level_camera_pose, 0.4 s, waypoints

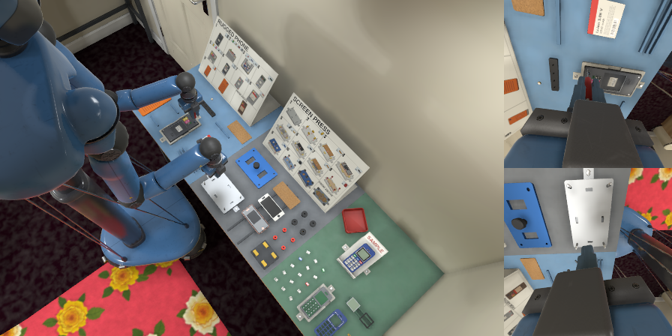R -140 1271 530, 0 100 -1, -68 -1 -73, 0. L -255 1307 834, 0 100 -1, -80 -1 -60, 14. Base. Camera 1407, 0 92 40, 100 0 0
R465818383500600499432499427000 L436827458500600499420499440014 B500500500

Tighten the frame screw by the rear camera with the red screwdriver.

L437827459499600499500499400000
